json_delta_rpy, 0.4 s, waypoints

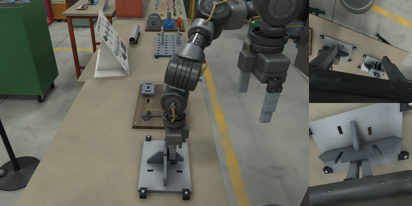R 571 -1 893, 0 0 -100, -14 -99 0, 8. L 422 141 1172, 0 0 -100, 0 100 0, 110. Camera 684 610 1482, -8 -84 -54, -100 9 0

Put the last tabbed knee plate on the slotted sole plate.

{"right": {"position": {"x": 0.3, "y": 0.4, "z": -10.9}, "grip": 0.00}, "left": {"position": {"x": -0.2, "y": 0.4, "z": 0.1}, "rotation": {"roll": 0.0, "pitch": 0.0, "yaw": 0.1}}}
